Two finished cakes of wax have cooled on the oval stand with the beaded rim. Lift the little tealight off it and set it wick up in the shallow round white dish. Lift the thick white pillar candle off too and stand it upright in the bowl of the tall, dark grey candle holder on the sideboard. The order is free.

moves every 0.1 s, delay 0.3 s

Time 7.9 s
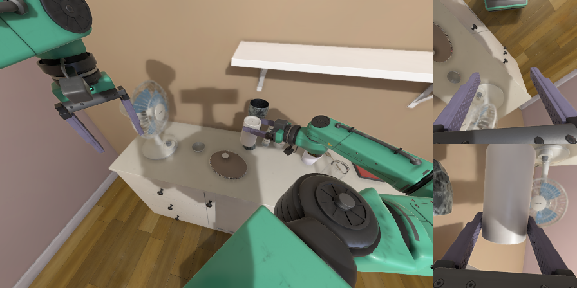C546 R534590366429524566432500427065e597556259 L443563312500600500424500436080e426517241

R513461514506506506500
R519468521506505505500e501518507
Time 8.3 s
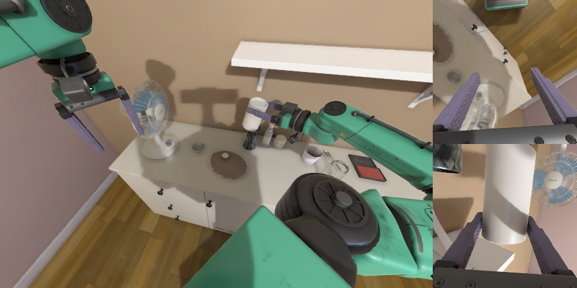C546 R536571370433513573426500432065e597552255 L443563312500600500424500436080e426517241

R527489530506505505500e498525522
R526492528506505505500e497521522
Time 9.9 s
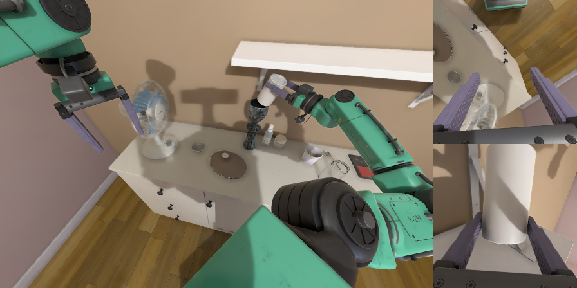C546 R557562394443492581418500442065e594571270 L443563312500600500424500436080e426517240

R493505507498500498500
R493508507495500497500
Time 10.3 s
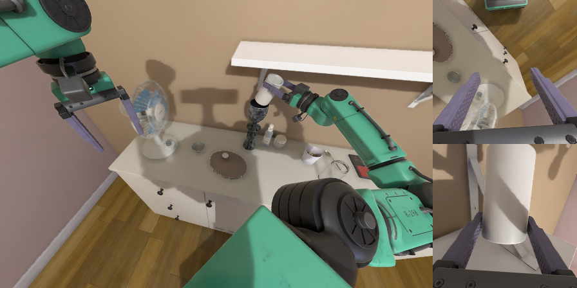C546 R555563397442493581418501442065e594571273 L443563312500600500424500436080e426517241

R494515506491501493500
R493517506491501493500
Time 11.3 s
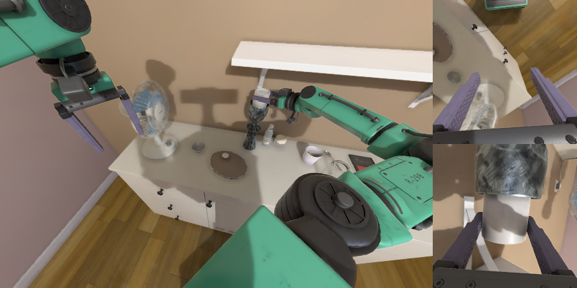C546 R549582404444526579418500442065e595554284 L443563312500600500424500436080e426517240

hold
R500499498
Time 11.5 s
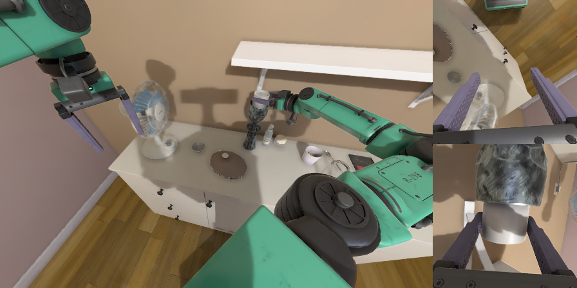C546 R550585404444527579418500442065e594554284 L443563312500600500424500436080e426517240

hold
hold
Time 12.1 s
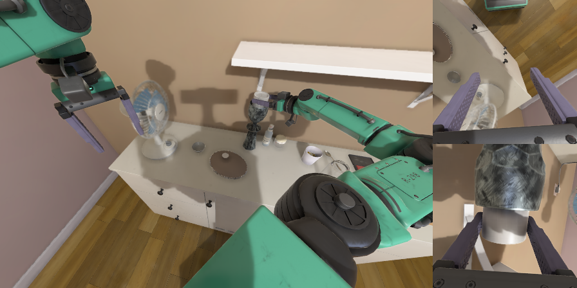C546 R550586405444527579418500442065e594554285 L443563312500600500424500436080e426517241

hold
R499499498
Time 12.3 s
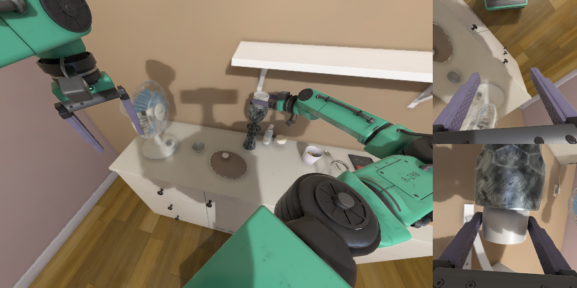C546 R550586405445527579418500442080e594554285 L443563312500600500424500436080e426517241

hold
hold
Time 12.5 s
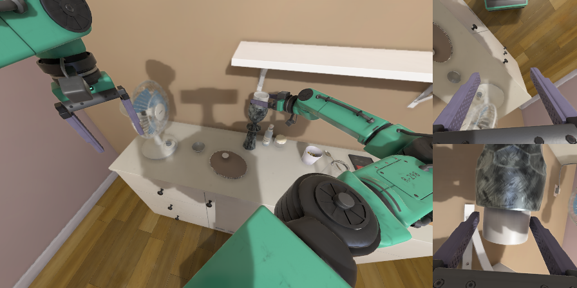C546 R550586405445527579418500442080e594554285 L443563312500600500424500436080e426517241

R502498495
R506498490
R512497481
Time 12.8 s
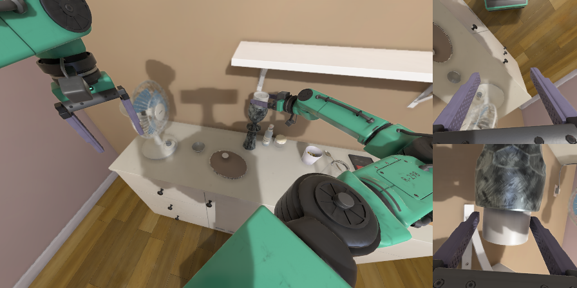C546 R549586405445527579418500442080e594554285 L443563312500600500424500436080e426517241

R519496471
R522497461498501500500e507497463
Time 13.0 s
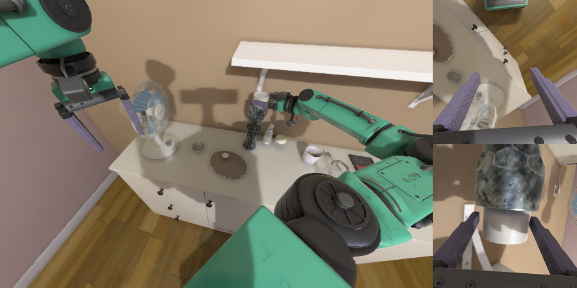C546 R550586404445528579418501442080e595554285 L443563312500600500424500436080e426517241

R519502453496502498500e504488458
R506511452493502496500e501476465
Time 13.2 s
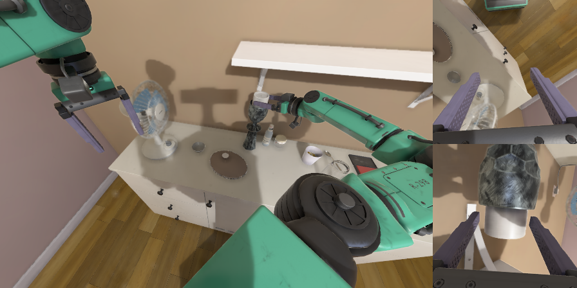C546 R553585399445528579418501442080e596555281 L443563312500600499424500436080e426517240

R487521459489503494500
R480522472490503495500
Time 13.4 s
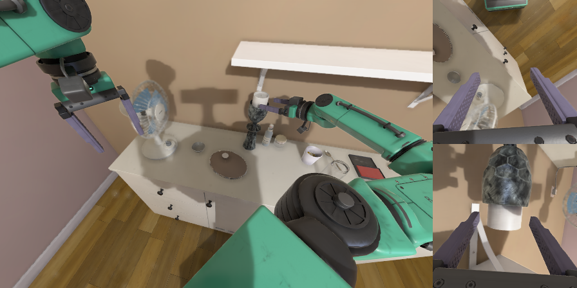C546 R558585390446529579417500444080e597554272 L443563312500600499424500436080e426517241

R487512487495501497500e497484499
Re502508495
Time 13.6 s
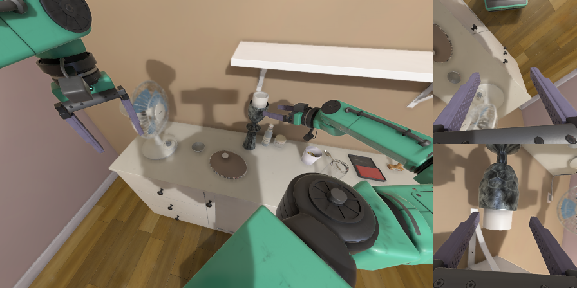C546 R558589381449536578416499446080e597549264 L443563312500600500424500436080e425517241

hold
R501499497e502513495
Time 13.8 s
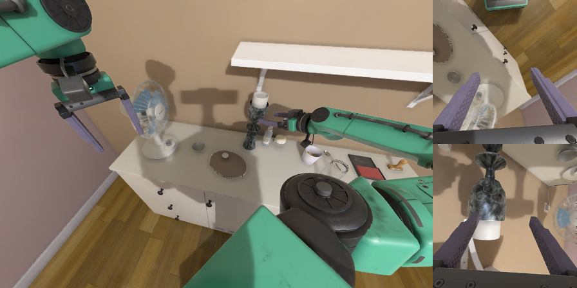C546 R554593376452543577415499447080e596538264 L443563312500600500424500436080e426517242

Re503521493
R498498498e502522495
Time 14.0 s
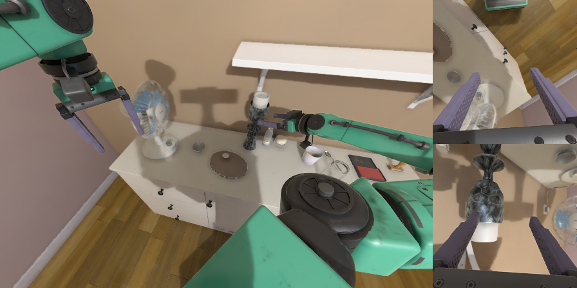C546 R554594376452544576415499447080e596540262 L444564312500600499424500436080e426517241

Re502524494
Re501528493
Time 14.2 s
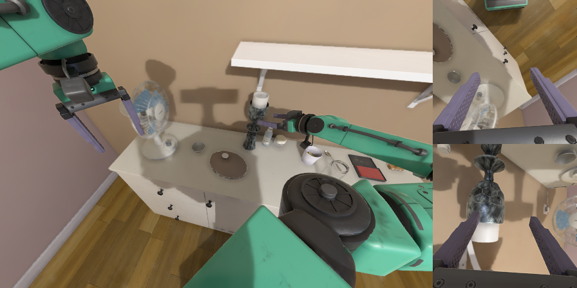C546 R554594376452544576415499447080e596542261 L443563312500600500424499436080e425517241

R500499499500500500474e499531495
R492507496497501499500e499519500
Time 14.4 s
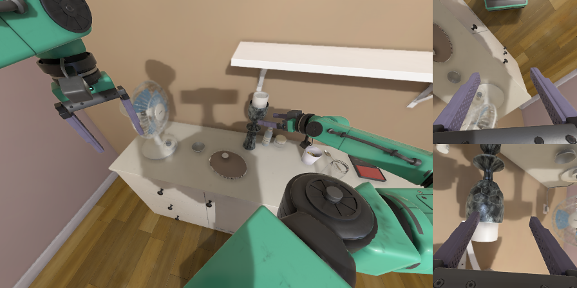C546 R554593376452544576415499447080e597546260 L443563312500600500424500436080e426517241

R476517491493502496500e501504505
R464525487490503494500e501508511
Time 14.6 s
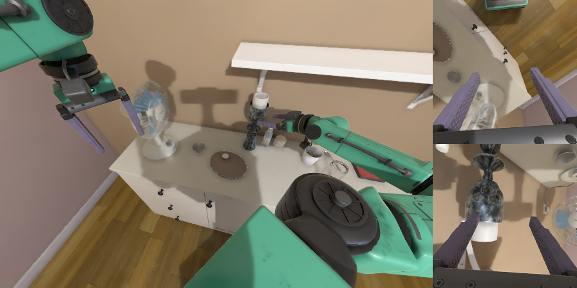C546 R554594376452544576415499447080e597552258 L443564312500600500424500435080e426517241

R458529488489504494500e499522519
R458531492489504493500e498518532
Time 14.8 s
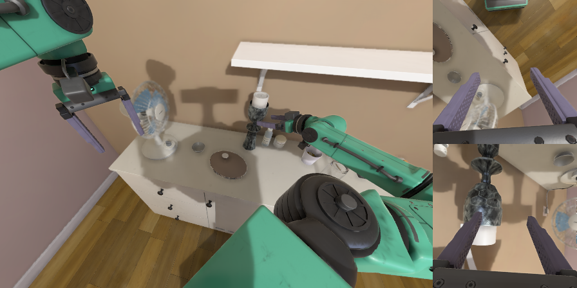C546 R551596375454547575415499448057e596558257 L443564312500600500424500436080e425517241

R461535494488504493500e496514541
R464538495488505493500e495501548
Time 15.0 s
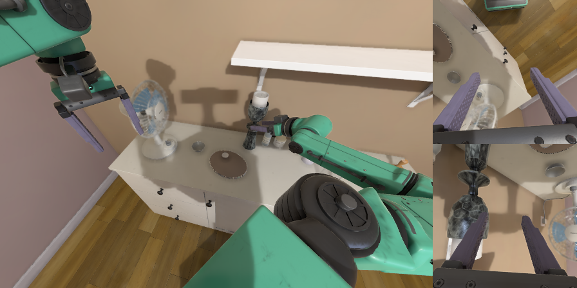C546 R543602373458555572413498450054e597559260 L443563312500600500424500436080e426518241

R468541498490504493500e491489555
R472545500491503495500e485485557
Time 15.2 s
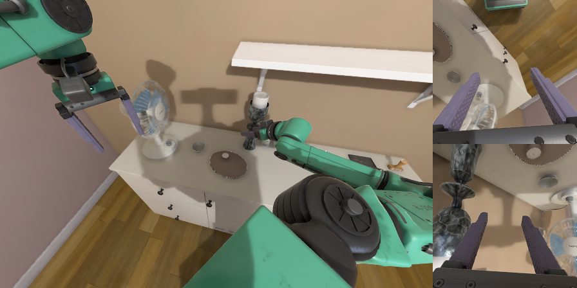C546 R534610371463563568412499453054e597564267 L443563312500600500424500436080e426517241

R476547502494502497500e480485553
R480547504e475488549
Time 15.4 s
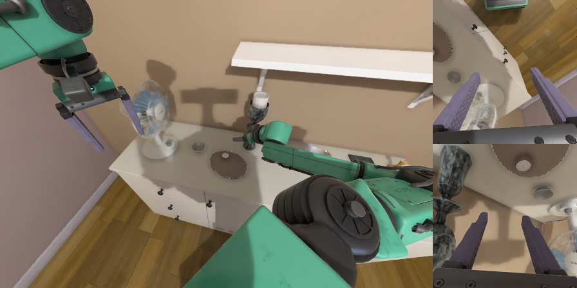C546 R526619371469571563410500457054e595565277 L443563312500600500424500436080e426517241

R485544506499500500500e473493542
R490538506
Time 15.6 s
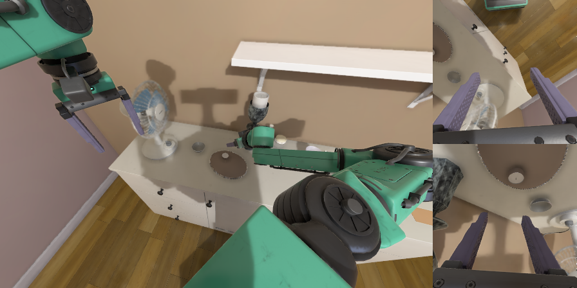C546 R520629371473576560409500459054e593561289 L443563312500600500424500436080e426517241

R494527504
R497516502
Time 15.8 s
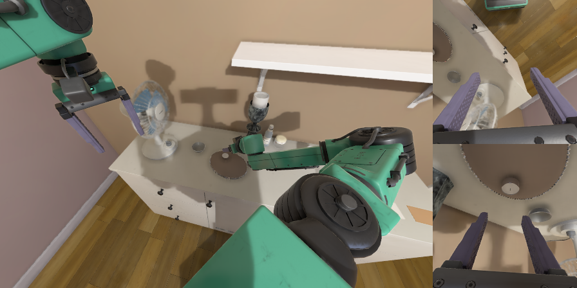C546 R516640373474576559409501459054e587558300 L443563312500600500424500436080e426517241

hold
R500500499
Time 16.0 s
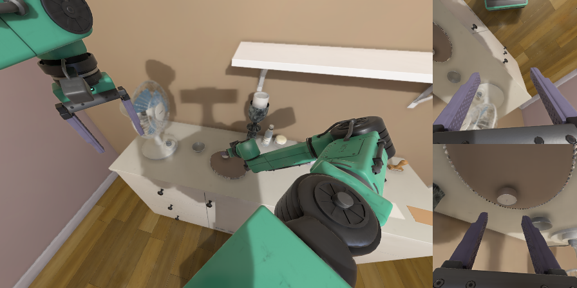C546 R515648374474577559409501459054e582558307 L444564312500600500424500435080e426517241

hold
hold
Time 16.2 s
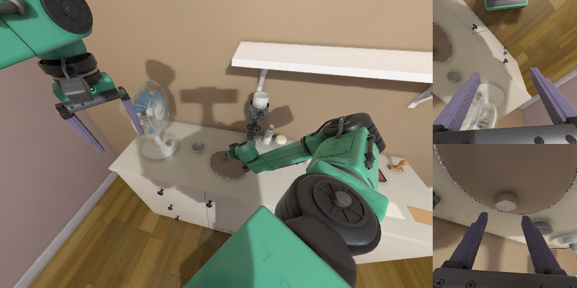C546 R514651375474577559409500459054e579558310 L444564312500600500424500436080e426517240

R499502500
R499505502
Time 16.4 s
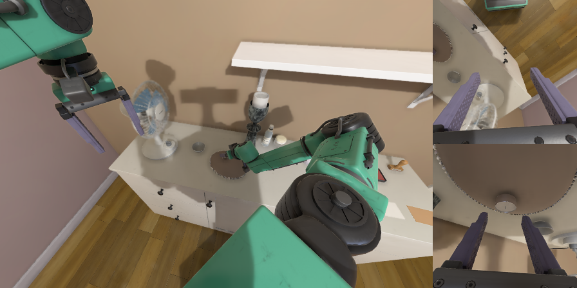C546 R514651375474577559409500459054e579558310 L444563312500600500424500436080e426517241

R498509503
R498510503
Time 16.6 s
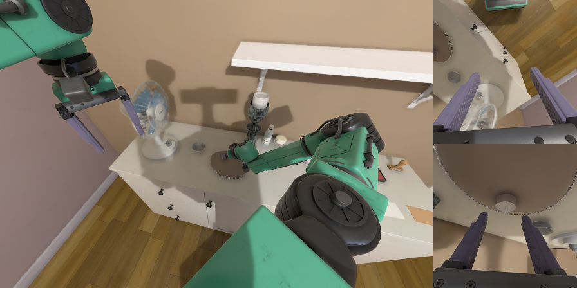C546 R514651375474577559409500459054e578558311 L443563312500600500424500436080e426517241

R498508502
R499506501e494506503
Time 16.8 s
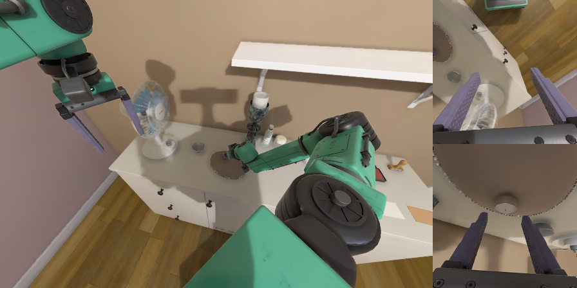C546 R514653376474577559409500459054e577558312 L443564312500600500424500436080e426517241

R499502500
hold
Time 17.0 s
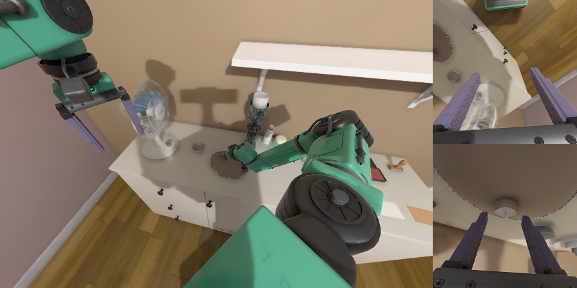C546 R513655377474577559409500459054e575559313 L444564312500600500424500436080e426517241

hold
hold
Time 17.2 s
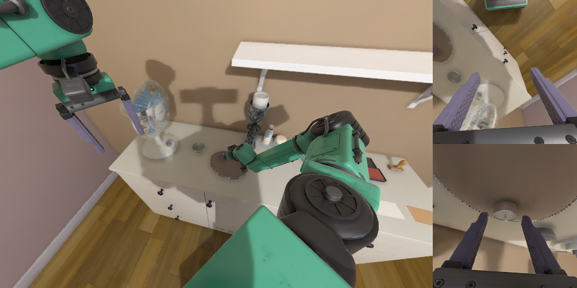C546 R513657377474577559409500459054e574560314 L444564312500600500424500436080e426517241

R500499499500500500479
hold
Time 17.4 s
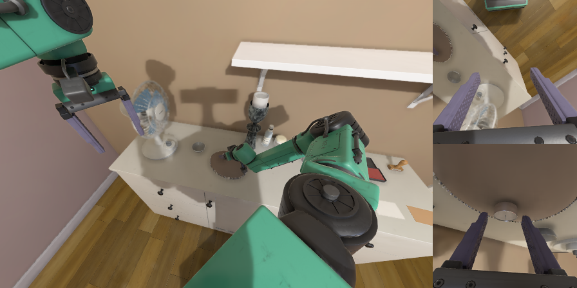C546 R513656378474577559409500459054e574560314 L444563312500600500424500436080e426517241

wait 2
R500498498
R499494499
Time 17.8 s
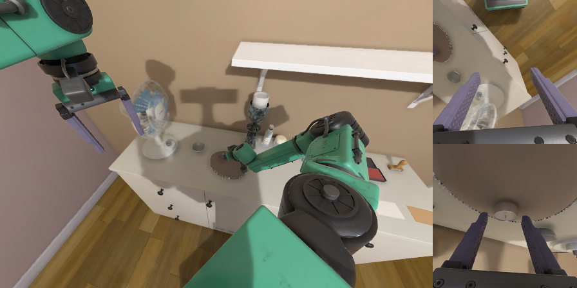C546 R513656378474577559409500459042e574560314 L444564312500600500424500436080e426517241

R498487500500500500496
R493479502
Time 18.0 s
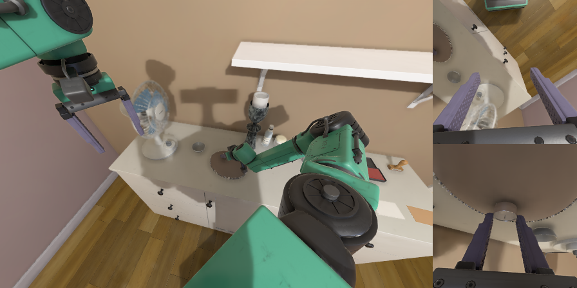C546 R513656378474577559409500459036e574560314 L444564312500600500424500436080e426517241

R485474506
R473475511
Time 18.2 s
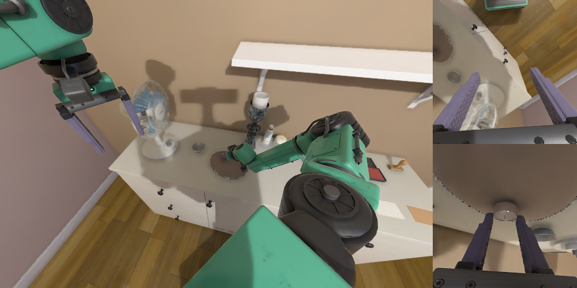C546 R513656378474577559409500459036e574560314 L444564312500600500424500436080e426517241

R463481516e479504515
R457488519e470506520
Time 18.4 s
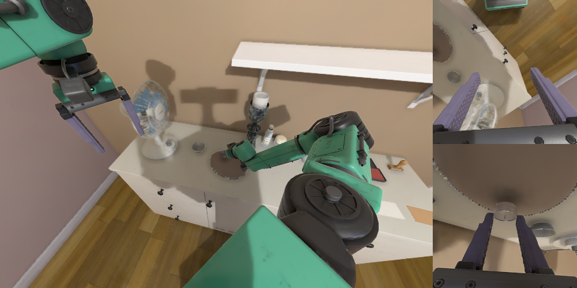C546 R511652378473577558409500459036e576559313 L444564312500600500424500436080e426517241

R456495519500499500500e464506521
R455498520501499500500e459505520
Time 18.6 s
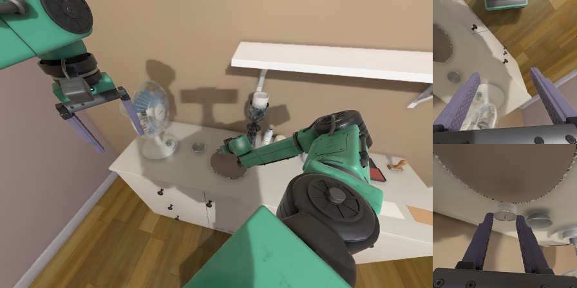C546 R506646381473577558409500459036e574559315 L443563312500600500424500436080e426517241

R457503518
R464508515
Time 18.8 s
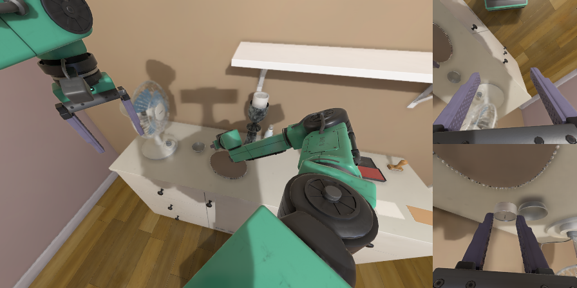C546 R497644385474577558409500459036e568560319 L443564312500600500424500436080e426517241

R472512511
R483512506
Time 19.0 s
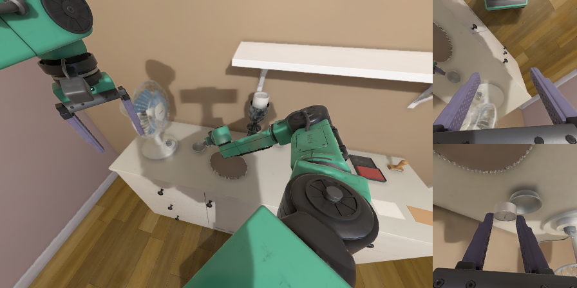C546 R487644390473577558409500458036e559561323 L444563312500600500424500436080e426517240

R493511502
hold
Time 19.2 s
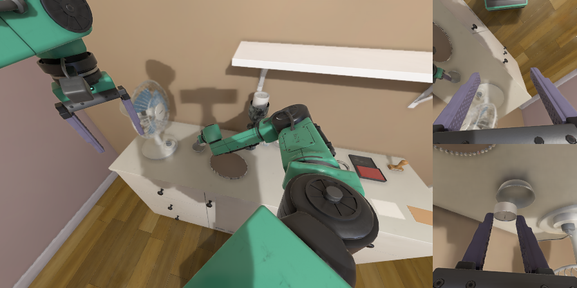C546 R479646393473577558409500458036e551563326 L444563312500600500424500436080e426517240

R501501498
hold
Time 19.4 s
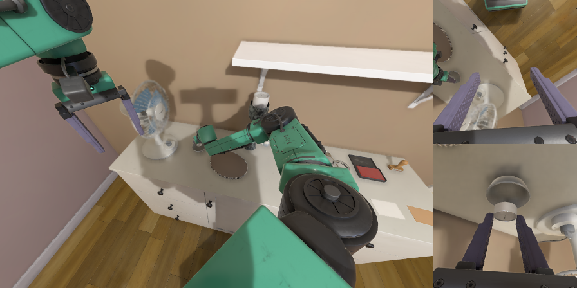C546 R475649395473577558409500458036e545565326 L444563312500600500424500435080e426517240

R500499499500499500500
R500499499
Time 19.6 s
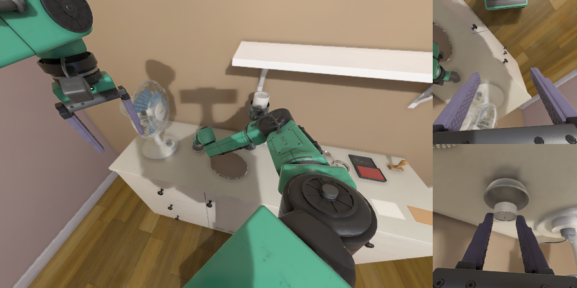C546 R474650396473577558409500458036e544566326 L444563312500600500424500436080e426517240

hold
hold
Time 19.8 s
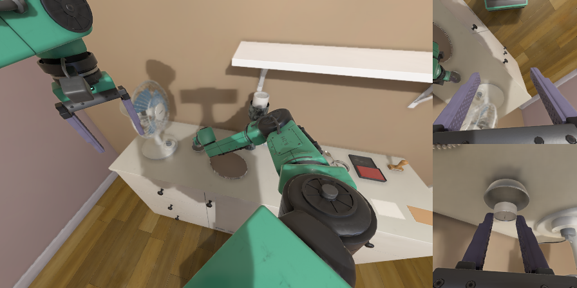C546 R474651396473577558409500458036e544566326 L444563312500600500424500436080e426517241

R501502499
R500506499
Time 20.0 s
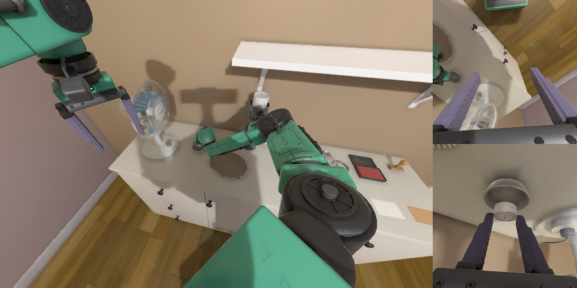C546 R474651396472577558410500457036e544566326 L444563312500600500424500436080e426517241

R500510499
R500513499
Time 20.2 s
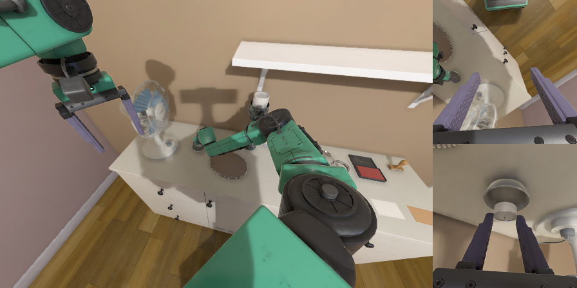C546 R474651396473577558410500457036e544566326 L444563312500600500424500436080e426517241

R499512498
R500509498
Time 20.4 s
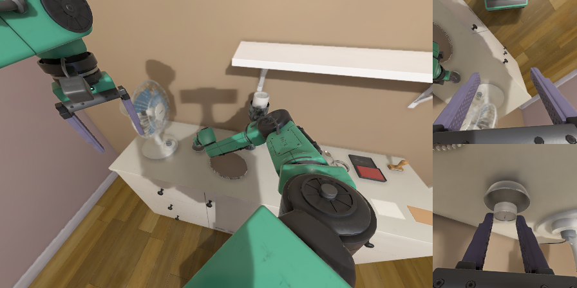C546 R474652396473577558410500457036e544567326 L444563312500600500424500436080e426517241

R500506498
R500504498
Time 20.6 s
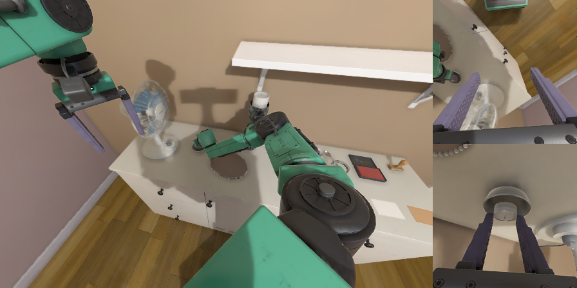C546 R474655396473577558410500457036e542569326 L444563312500600500424500436080e426517241

hold
hold
